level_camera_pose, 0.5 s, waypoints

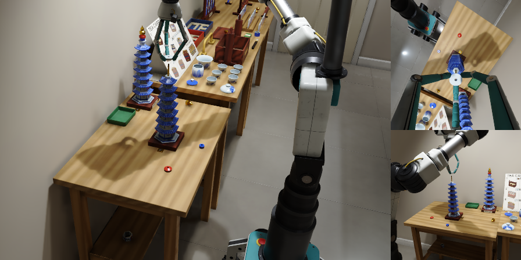R -61 602 1374, 0 100 0, -96 0 28, 27, tips 0 -19 199, 17 10 199, -18 10 199. Base. Camera 979, 3 55 83, 100 -6 0
R485650594500600500404500528027t500500500i500500500m500500500 B500500500

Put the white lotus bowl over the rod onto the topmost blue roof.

R485660593500600500404500528012t500511497i487492496m513492496
